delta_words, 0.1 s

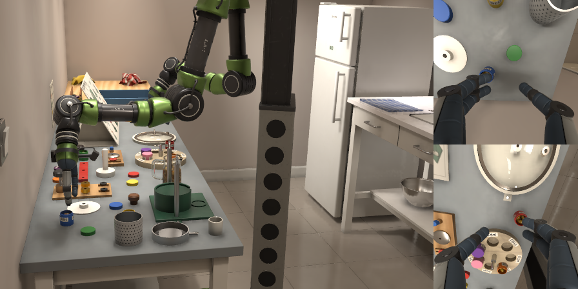R -232 540 2204, 0 100 -1, 88 1 47, 56, tips 0 -37 145, 12 36 147, -12 36 146. L -393 558 1377, 1 100 0, 17 0 -98, 46, tips 0 31 144, 12 -32 146, -12 -32 146. Base. Camera 665, 1 28 96, 100 -3 0

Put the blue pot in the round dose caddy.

R right 23 down 6 away 46 tipaway 1 cw 9 open 1t500500500i500500500m500500500 L left 22 down 30 away 39 cw 13 open 10t500506501i500496500m500496500 B500500500
